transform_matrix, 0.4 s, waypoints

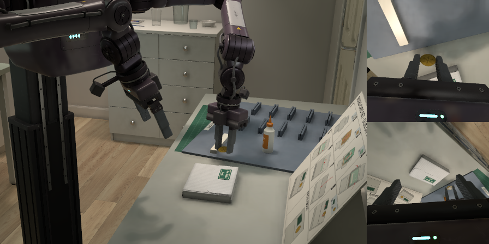R 380 -4 203, 14 36 -92, -93 36 0, 110. L 376 280 51, -1 -7 -100, 100 -1 -1, 31. Base. Camera 1104 -743 600, -61 71 -36, 75 66 2
right matrix: -0.335 -0.931 0.142 0.380 -0.858 0.364 0.362 -0.004 -0.389 0.000 -0.921 0.203; gripper: 0.110
left matrix: 0.012 1.000 -0.009 0.376 0.998 -0.012 -0.066 0.280 -0.066 -0.008 -0.998 0.051; gripper: 0.031
base: 0.000 0.000 0.000

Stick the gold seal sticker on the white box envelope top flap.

right matrix: -0.335 -0.931 0.141 0.380 -0.858 0.364 0.364 -0.004 -0.390 0.001 -0.921 0.203
left matrix: -0.050 0.999 -0.001 0.444 0.997 0.050 -0.065 0.176 -0.065 -0.005 -0.998 0.051; gripper: 0.000
